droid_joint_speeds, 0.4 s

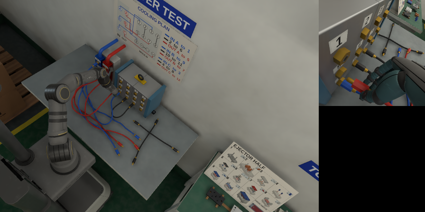R joints -53 50 -43 83 6 53 120, 555 136 122, 30 23 -93, -4 -97 -26, 10, tips 11 23 106, 18 47 106, 1 45 107. Torso joints 576. Base. Camera -75 -430 1392, 50 19 -84, 61 -77 19

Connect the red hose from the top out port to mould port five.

[0.07, 0.06, 0.02, -0.14, 0.02, 0.07, -0.02, 1.00, 0.000, 0.000, 0.000, 0.000, 0.000, 0.000, 0.000, 0.000, 0.000, 0.000, 0.000, 0.000, 0.000]
